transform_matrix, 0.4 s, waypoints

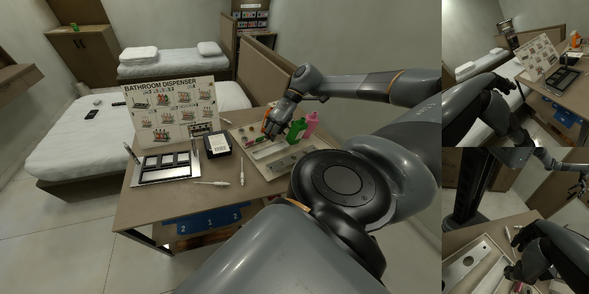R 319 -491 157, -1 1 -100, -2 100 1, 40, tips 17 19 123, 26 75 125, 6 75 124, -13 40 66. L 617 355 304, -16 -30 -94, -68 73 -11, 96, tips 17 13 122, 29 -106 123, 6 -107 125, -18 -107 121. Base. Head -38 48. Camera 112 -49 564, 53 -41 -74, -62 -79 0
right matrix: -1.000 -0.019 -0.011 0.319 -0.019 1.000 0.014 -0.491 0.011 0.015 -1.000 0.157; gripper: 0.040; thumb: 0.017 0.019 0.123; index: 0.026 0.075 0.125; middle: 0.006 0.075 0.124; ring: -0.013 0.040 0.066
left matrix: -0.716 -0.679 -0.162 0.617 -0.620 0.725 -0.300 0.355 0.321 -0.114 -0.940 0.304; gripper: 0.096; thumb: 0.017 0.013 0.122; index: 0.029 -0.106 0.123; middle: 0.006 -0.107 0.125; ring: -0.018 -0.107 0.121
base: 0.000 0.000 0.000
head: -0.662 0.837

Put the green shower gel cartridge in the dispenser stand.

right matrix: -0.972 0.235 -0.001 0.312 0.235 0.972 0.004 -0.636 0.002 0.004 -1.000 0.183; gripper: 0.039; thumb: 0.017 0.018 0.124; middle: 0.006 0.075 0.125
left matrix: -0.713 -0.682 -0.160 0.617 -0.623 0.722 -0.300 0.355 0.321 -0.114 -0.940 0.304
